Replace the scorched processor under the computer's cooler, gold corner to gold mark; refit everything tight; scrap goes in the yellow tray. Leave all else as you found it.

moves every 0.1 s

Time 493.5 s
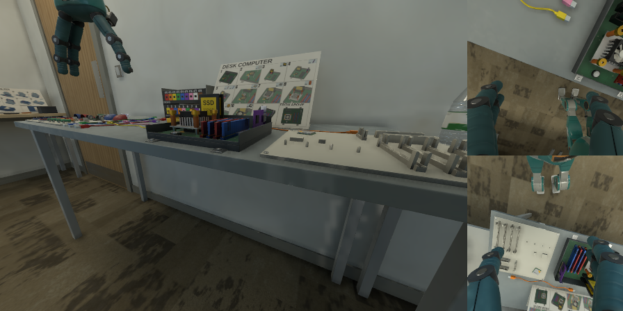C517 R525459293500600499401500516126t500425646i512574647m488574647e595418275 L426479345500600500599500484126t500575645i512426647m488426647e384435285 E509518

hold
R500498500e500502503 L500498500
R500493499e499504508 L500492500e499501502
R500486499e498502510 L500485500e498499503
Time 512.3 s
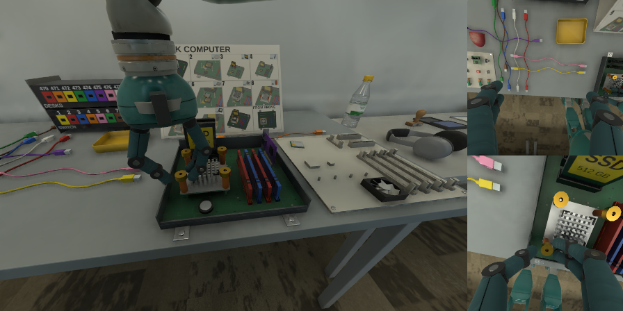C533 R477542299500600500591500541023t500479645i512519646m488520646e552475299 L395480314500600500599500514126t500575645i512426647m488426647e377445245 E492533

hold
Rt500503500i500497500m500497500
R501500500499500500500t500504500i500496500m500496500
Rt500504500i500496500m500496500e501497501
Rt500504500i500496500m500496500
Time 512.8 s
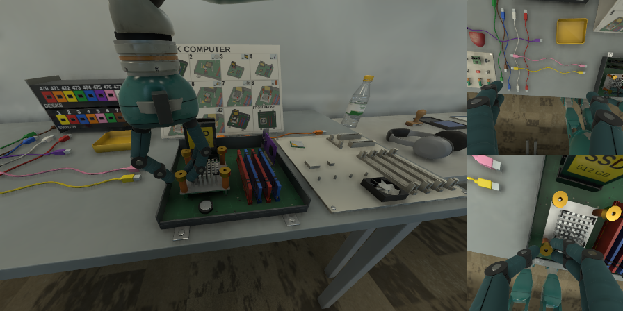C533 R478542299500600500591500541016t500483645i512516646m488516646e552475299 L395480314500600500599500514126t500575645i512426647m488426647e377445245 E492533

Rt500504500i500496500m500496500
R500500500500497500500t500504500i500496500m500496500
R500500500500482500500t500499500i500501500m500496500
R500501500500466500500t500501500i500499500m500499500
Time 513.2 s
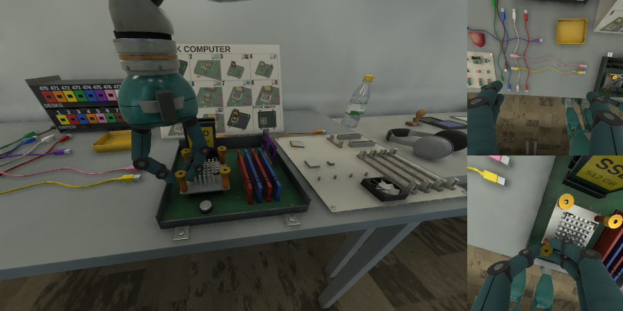C533 R478542299500600500582500557012t500484646i512514647m488512647e552474299 L395480314500600500599500514126t500575645i512426647m488426647e377445245 E492533

R500501499500459500500t500508497i500494498m500496498
R500500500500458500500t500514495i500490497m500493497
R501500500500457500500e500494501
R501500500500459499500t500512495m500492497
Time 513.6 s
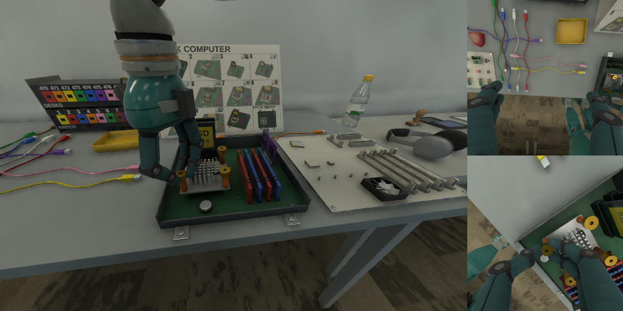C533 R478542299500600500541500591009t500487645i512513647m488512646e552473299 L395480314500600500599500514126t500575645i512426647m488426647e377445245 E492533

R500500500500474499500t500513494i500490496m500491497
hold
Ri500489496
R500500501500500501500t500513494m500491496
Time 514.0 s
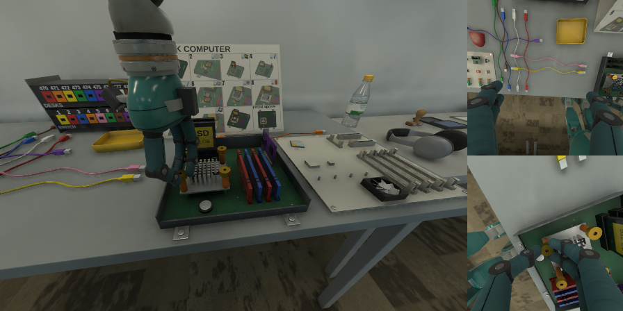C533 R478542299501600500519500598008t500487645i512513646m488511646e552472299 L395480314500600500599500514126t500575645i512426647m488426647e377445245 E492533

hold
R500500500500500500500t500514494m500490496
R500500500500497500500t500515493i500488495
R500500500500478500500m500490496
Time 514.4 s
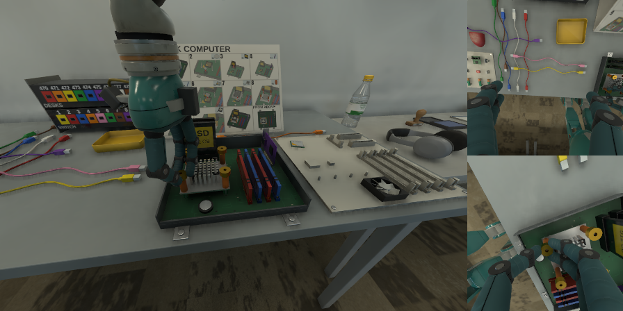C533 R478542299500600500513500599008t500487645i512513646m488511646e552473300 L395480314500600500599500514126t500575645i512426647m488426647e377445245 E492533

R501499500500459499500t500516493m500489496
R501499501500449499500i500487495
R501500501500448500500e500494500
R501500501500448500500
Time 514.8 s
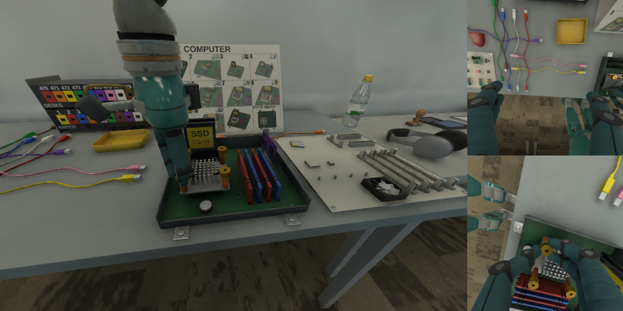C533 R479542299500600500443500582008t500487645i512512646m488511646e552472300 L395480314500600500599500514126t500575645i512426647m488426647e377445245 E492533

R500500501500448499500
R500500501500448499500
R500499501500447499500
R500500501500447500500
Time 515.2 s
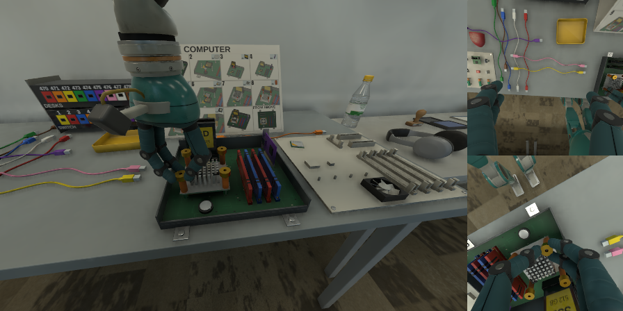C533 R479542299500600501402500518008t500487645i512512646m488511646e552471300 L395480314500600500599500514126t500575645i512426647m488426647e377445245 E492533

R500500501500448500500e500495501
R500499501500448499500
R500500501500447499500
R499500500500447499500
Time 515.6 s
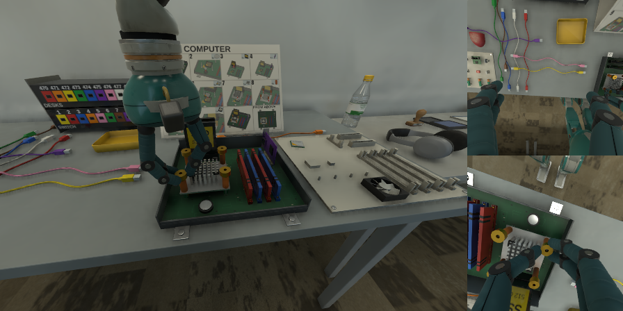C533 R479542300500600500412500453008t500487645i512513646m488511646e552469300 L395480314500600500599500514126t500575645i512426647m488426647e377445245 E492533

R499500500500448499500
R499500500500448499500e498496500
R499499500500447499500
R499499500500447499500
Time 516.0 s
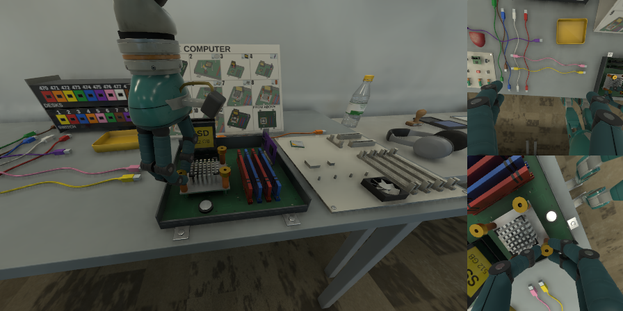C533 R478542300500600500470500405008t500487645i512512646m488511646e552468300 L395480314500600500599500514126t500575645i512426647m488426647e377445245 E492533

R499500500500447500500
R500500500500447500500
R500499500500448499500e499496500
R500500499500448499500
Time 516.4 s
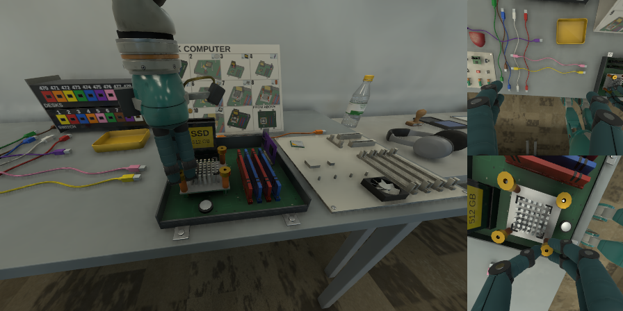C533 R478542300500600500554500416008t500487645i512512646m488511646e551468300 L395480314500600500599500514126t500575645i512426647m488426647e377445245 E492533

R500500499500448500500
R500499499500447500500
R500500499500450499500t500513494i500491496m500492496e498496500
R500500500500469499500t500504498i500497499m500497499
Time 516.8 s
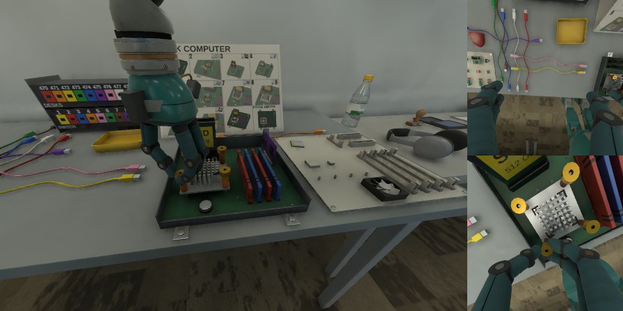C533 R478542300500600500596500473008t500487645i512513646m488511646e551467300 L395480314500600500599500514126t500575645i512426647m488426647e377445245 E492533

R500499500500493500500t500499500i500501500m500501500
R501500501500521501500t500498500i500502500m500502500
R501500501500542501500t500497500i500503500m500503500
R501500501500552500500t500496500i500504500m500504500
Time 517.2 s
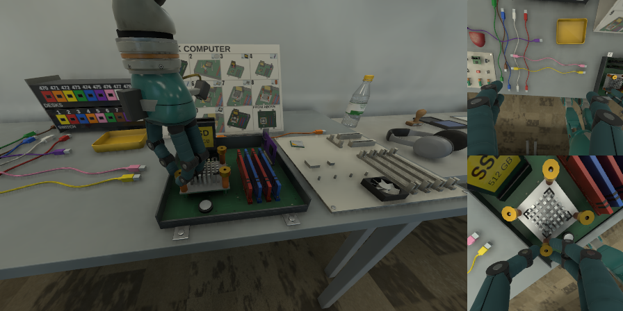C533 R478542300500600499585500448014t500484646i512515647m488514646e551467300 L395480314500600500599500514126t500575645i512426647m488426647e377445245 E492533

R500500501500554500500t500496500i500504500m500505500e499499500
R500500501500554500500
R501500501500554500500t500499500m500502500
R501500500500555501500
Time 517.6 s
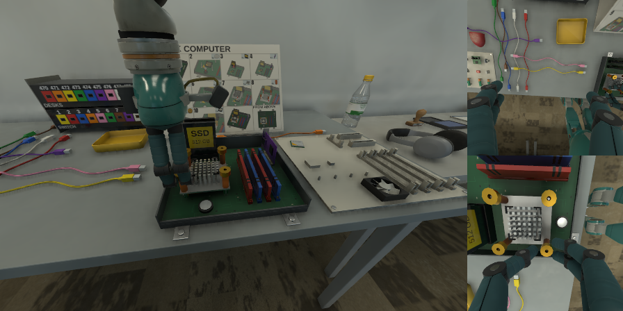C533 R478542300500600499522499402022t500480646i512518647m488518646e551468300 L395480314500600500599500514126t500575645i512426647m488426647e377445245 E492533

R501500500501554501500e501499500
R501500499500554500500
R501500499500554500500
R501500499500554500500
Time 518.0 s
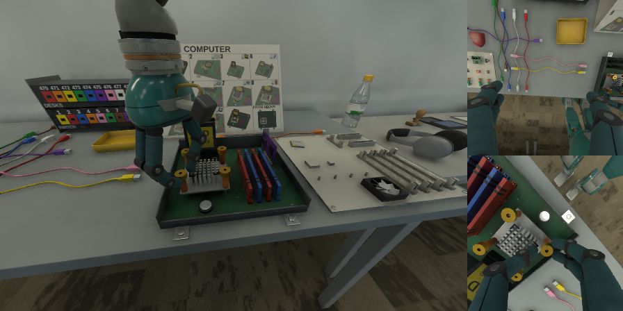C533 R479542300500600500437500423022t500480646i512519647m488518646e552469300 L395480314500600500599500514126t500575645i512426647m488426647e377445245 E492533

R500500499500554501500e501501500
R500500499500554501500
R501500499500554501500
R501500499500554500500e500502500
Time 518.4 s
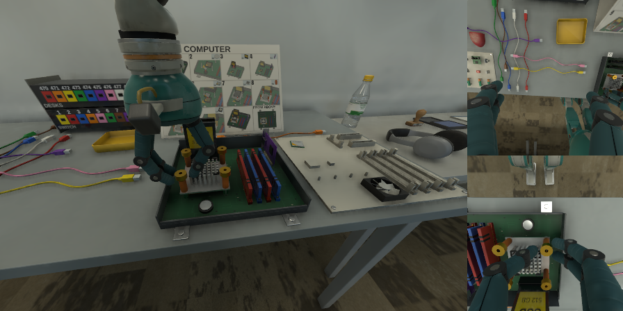C533 R479542299500600500400500492022t500480646i512519647m488518646e552470300 L395480314500600500599500514126t500575645i512426647m488426647e377445245 E492533

R500500499500555500500
R499500499500554501500
R499500499500554501500e500502500
R500500500500554500500
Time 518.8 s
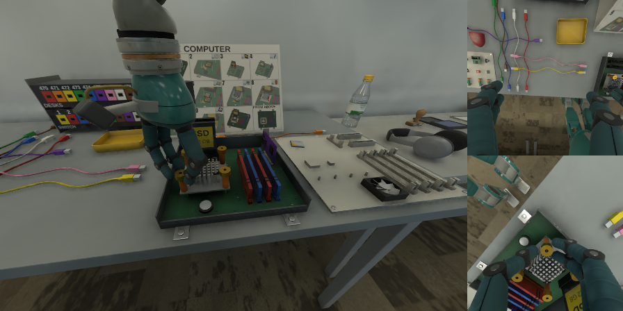C533 R479542299500600500419500558022t500480646i512519647m488518646e552471300 L395480314500600500599500514126t500575645i512426647m488426647e377445245 E492533

R499500500500554500500
R499500499500554501500e500502499
R499500499500555501500
R500500500500555501500
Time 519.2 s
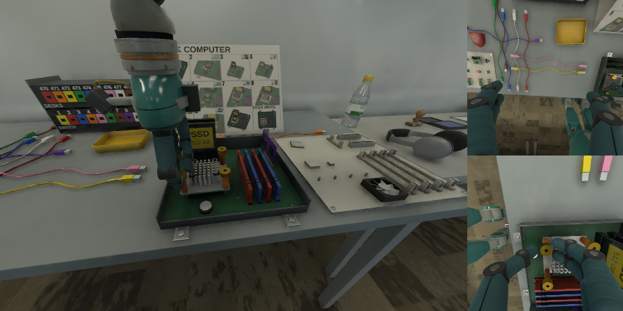C533 R478542299500600500496500600022t500480646i512519647m488518646e552472299 L395480314500600500599500514126t500575645i512426647m488426647e377445245 E492533

R499501500500554500500
R499500501500554500500e499501500
R499500500500554500500
R499500501500554501500
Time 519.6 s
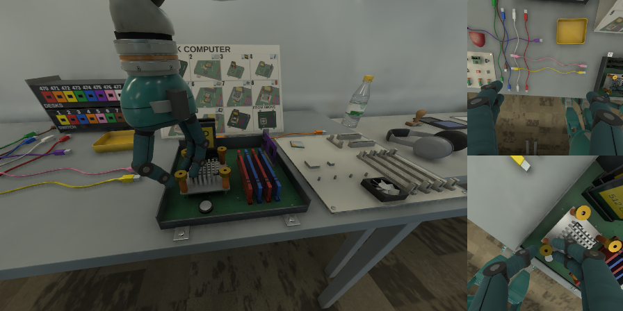C533 R478542299500600499569500573022t500480646i512519647m488518646e552473299 L395480314500600500599500514126t500575645i512426647m488426647e377445245 E492533

R499500501501550501500t500505500i500496500m500496500
R500500500500531500500t500506500i500495500m500495500
R500500499500511500500t500506500i500495500
R500500500500502500500t500506500i500495500m500495500
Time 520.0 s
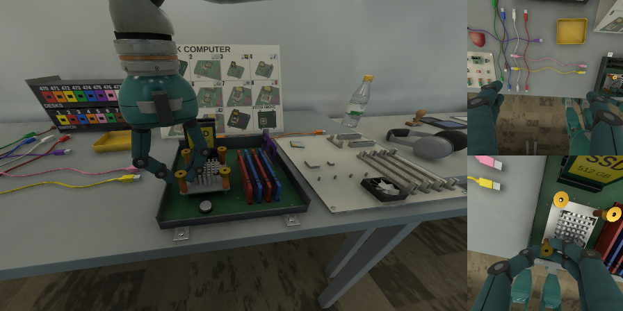C533 R478542299500600500591500542012t500485646i512514647m488514647e552475299 L395480314500600500599500514126t500575645i512426647m488426647e377445245 E492533

Rt500500499i500495500m500495500
Rt500502499i500499499m500499500
Rt500509496i500495497m500496498
Rt500516494i500491496m500492496
Rt500520491i500487495m500488495
R500500500500497500500
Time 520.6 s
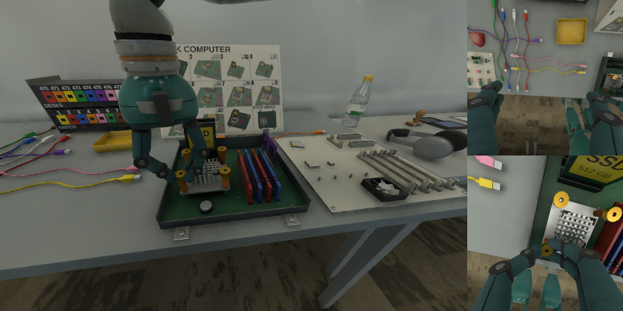C533 R478542299500600500591500542008t500487645i512513646m488512646e552475299 L395480314500600500599500514126t500575645i512426647m488426647e377445245 E492533

R501500500500478500500t500517492e499495501
R501499500500458499500
R501499500500448499500m500488495
R501499500500445500500
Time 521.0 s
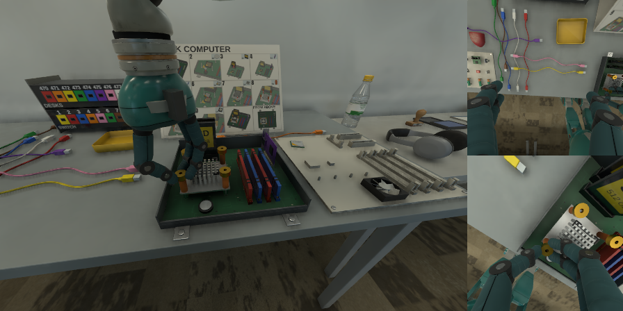C533 R478542299501600500558500581008t500487645i512513646m488512646e552473299 L395480314500600500599500514126t500575645i512426647m488426647e377445245 E492533

R501499500500446500500e502494501
R501500500500446500500
R501500501500446499500
R501499501500446499500
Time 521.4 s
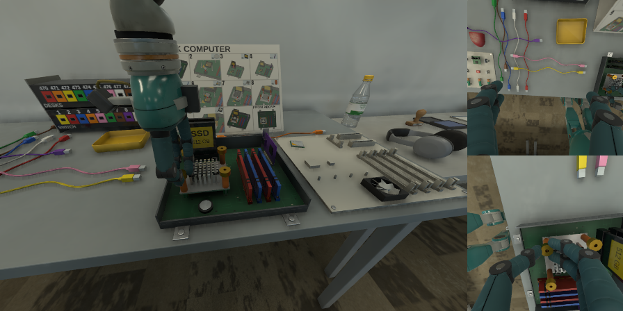C533 R478542299500600500482500598008t500487645i512513646m488512646e552472300 L395480314500600500599500514126t500575645i512426647m488426647e377445245 E492533

R501499501500446500500
R501500501500445500500e501494500
R500500501500445499500
R500499501500446499500
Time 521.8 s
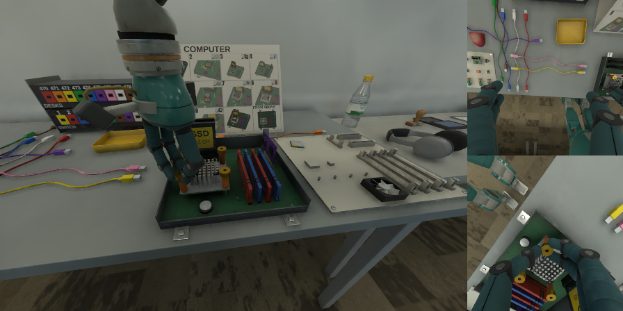C533 R479542299500600501417500555008t500487645i512513646m488512646e552470300 L395480314500600500599500514126t500575645i512426647m488426647e377445245 E492533

R500499501500446499500
R500499501500446500500
R499499501500446500500e499496501
R499500501500446499500
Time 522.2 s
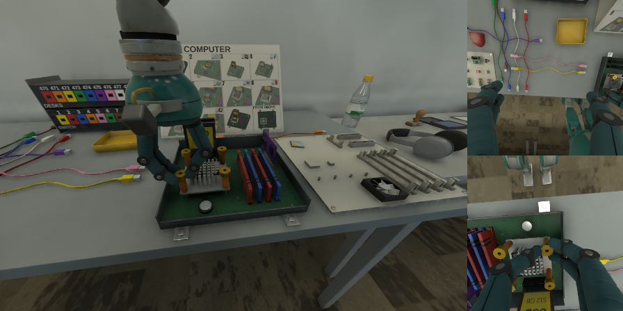C533 R479542300500600500402500479008t500487645i512513646m488512646e552469300 L395480314500600500599500514126t500575645i512426647m488426647e377445245 E492533

R499500501500445499500
R499499500500445499500
R499500500500446499500e499496500
R499500500500446499500
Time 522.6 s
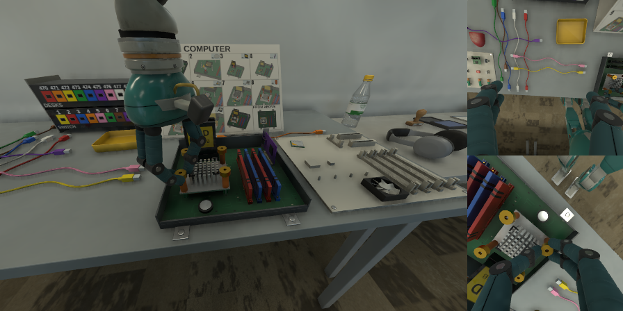C533 R478542300500600500447500415008t500487645i512513646m488512646e552468300 L395480314500600500599500514126t500575645i512426647m488426647e377445245 E492533

R499499500500446499500
R499499500500445500500
R499500499500446500500e499497500
R499499499500445499500
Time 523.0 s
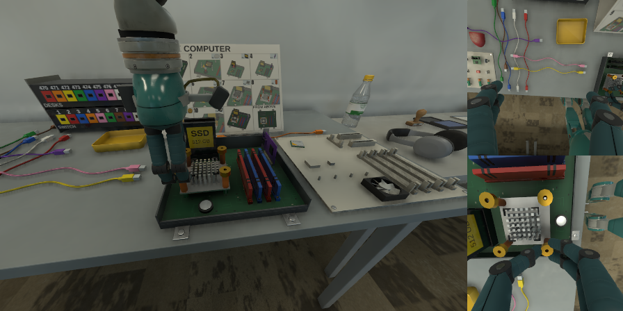C533 R478542300499600500524500403008t500487645i512513646m488512646e551468300 L395480314500600500599500514126t500575645i512426647m488426647e377445245 E492533

R499499499500445499500
R500500499500446499500
R500499499500446500500
R500499499500450500500t500513494i500490496m500491496e499496500
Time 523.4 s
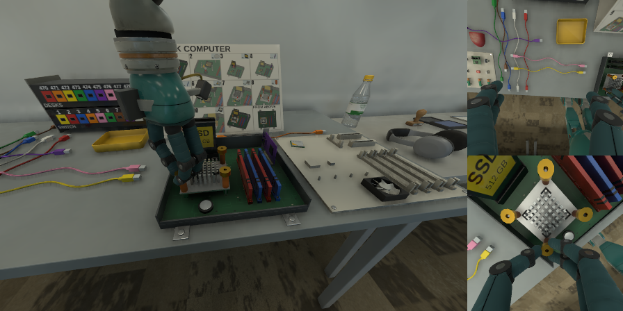C533 R478542300500600500581500442008t500487645i512513646m488512646e551468300 L395480314500600500599500514126t500575645i512426647m488426647e377445245 E492533

R500500499500468500500t500504498i500497499m500497499
R501500500500492500500t500499500i500501500m500501500
R501500501500520500500t500498500i500502500m500502500
R501500501500542500500t500497500i500503500m500503500
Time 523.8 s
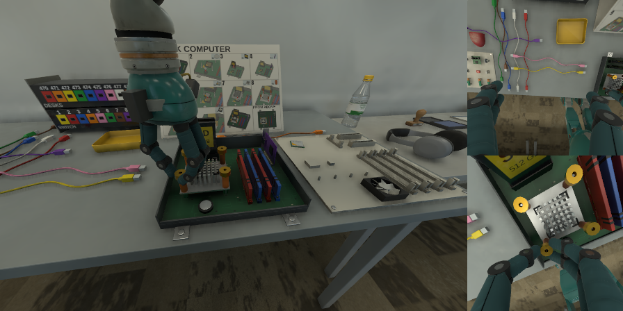C533 R478542300500600500596500472011t500485646i512514647m488513646e551467300 L395480314500600500599500514126t500575645i512426647m488426647e377445245 E492533

R501500501500552500500t500497500i500504500m500504500
R501500501500554501500t500496500i500505500m500504500e501499500
R500500501500554501500i500503500
R500499500500555500500i500501500
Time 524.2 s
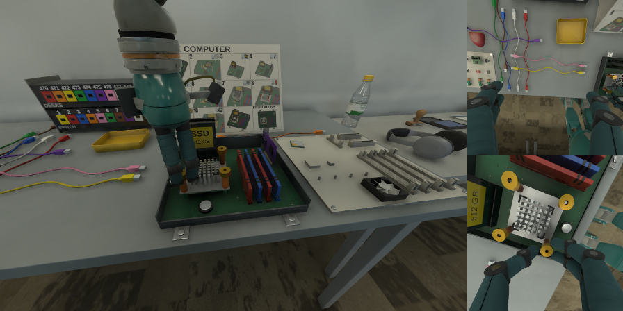C533 R478542300499600500541500409021t500481646i512519647m488518646e551467300 L395480314500600500599500514126t500575645i512426647m488426647e377445245 E492533

R501500500500555500500
R501500500500554500500
R501500500500554501500e501499500
R501500499500554501500
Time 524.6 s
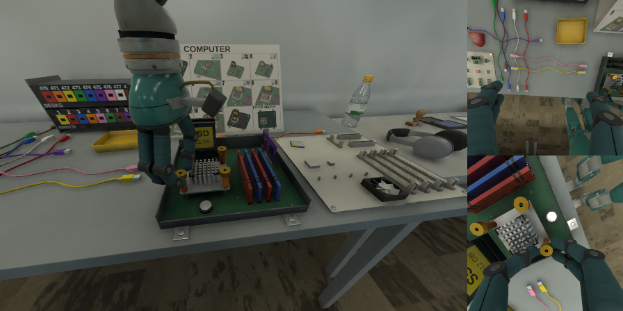C533 R478542300500600500463500407022t500480646i512519647m488519647e552468300 L395480314500600500599500514126t500575645i512426647m488426647e377445245 E492533

R501500499500554500500
R501501499500554500500
R500500499500555500500e500500500
R501500499500554501500
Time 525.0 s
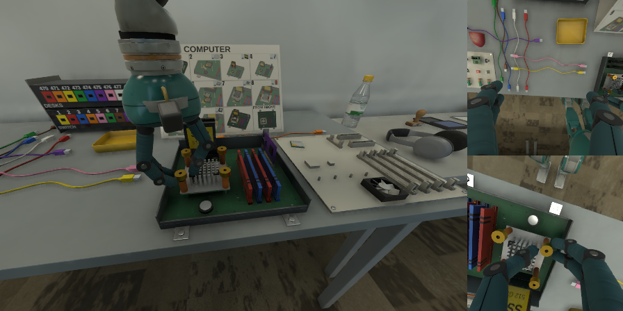C533 R479542300500600500412500453022t500480646i512519647m488519647e552469300 L395480314500600500599500514126t500575645i512426647m488426647e377445245 E492533

R500500499500554501500
R500500499500554500500
R499499499500554500500e499500500
R499500499500554501500
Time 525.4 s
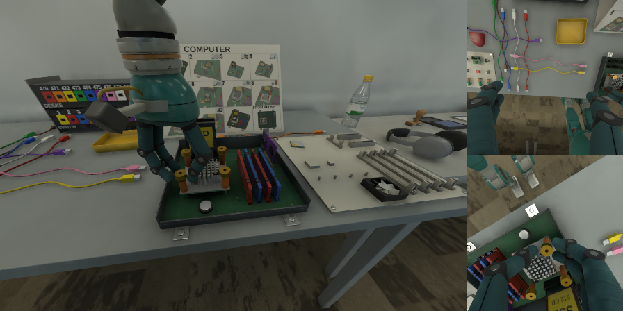C533 R479542299500600500405500531022t500480646i512519647m488519647e552470300 L395480314500600500599500514126t500575645i512426647m488426647e377445245 E492533

R500500500500555501500
R500500500500555500500
R499500500500554500500e499501500
R499500499500553500500
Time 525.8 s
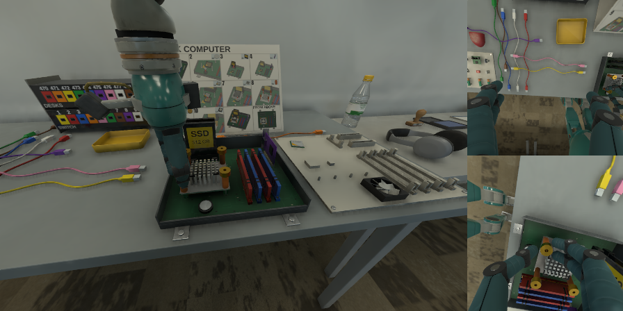C533 R478542299500600500457500590022t500480646i512519647m488519647e552471300 L395480314500600500599500514126t500575645i512426647m488426647e377445245 E492533

R499500500500554501500
R499500500500555501500
R499500500500555500500e499502499
R499500500500554500500
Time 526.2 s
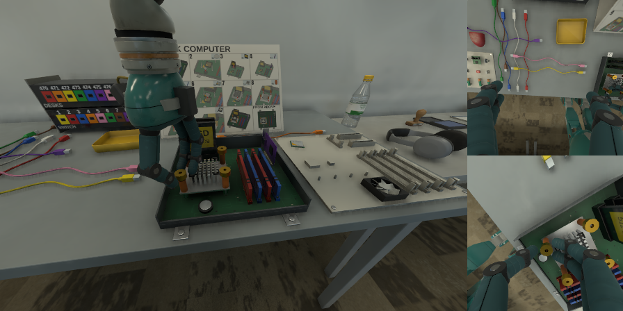C533 R478542299500600499544500590022t500480646i512519647m488519647e552473299 L395480314500600500599500514126t500575645i512426647m488426647e377445245 E492533

R499500501501554500500
R500501501500550500500t500505500i500496500m500496500e500503500
R499500500500532501500t500506500i500495500m500495500
Rt500506500i500495500m500495500
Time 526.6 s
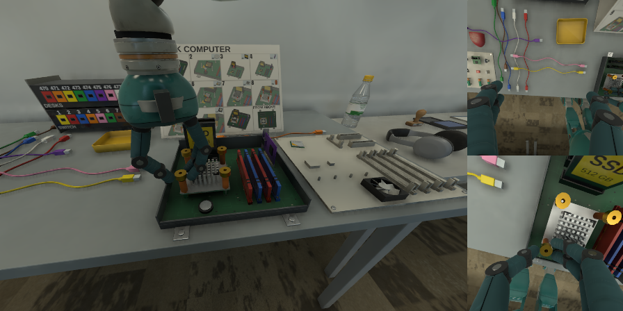C533 R478542299500600500590500543015t500484646i512516647m488516647e552474299 L395480314500600500599500514126t500575645i512426647m488426647e377445245 E492533

R500500500500502500500t500506500i500495500m500495500
Rt500501500i500498500m500495500
Rt500505498i500497499m500497499
Rt500512495i500492497m500493497
R500500500t500518491i500488494m500489494
Rt500518491i500488494m500488494
R501499500500497500500t500518491i500487495m500487495
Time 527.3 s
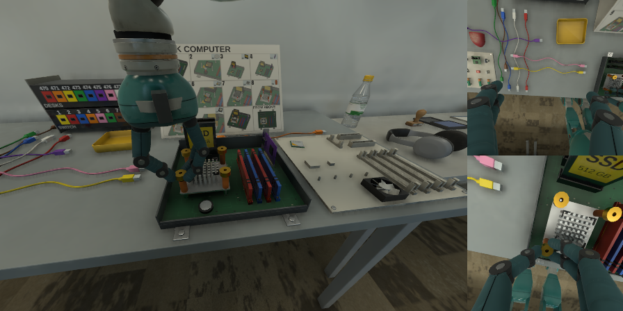C533 R478542299500600500591500542008t500487645i512512646m488512646e552474299 L395480314500600500599500514126t500575645i512426647m488426647e377445245 E492533

R501499500500478500500
R501499500500458499500
R501499500500448499500
R501499500500446500500e501494501
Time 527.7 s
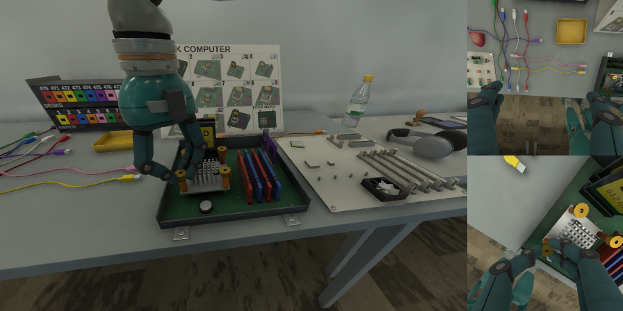C533 R478542299501600500559500581008t500488645i512512646m488512646e552474299 L395480314500600500599500514126t500575645i512426647m488426647e377445245 E492533

R502499500500445500500
R501499500500446500500
R501499501500446500500
R501499501500446500500e501494500
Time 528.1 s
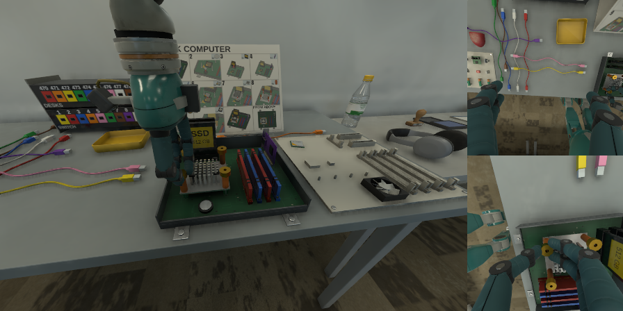C533 R478542299500600500483500599008t500488645i512512646m488512646e552472300 L395480314500600500599500514126t500575645i512426647m488426647e377445245 E492533

R501499501500445499500
R501499501500446499500
R500499501500446500500
R500499501500445500500
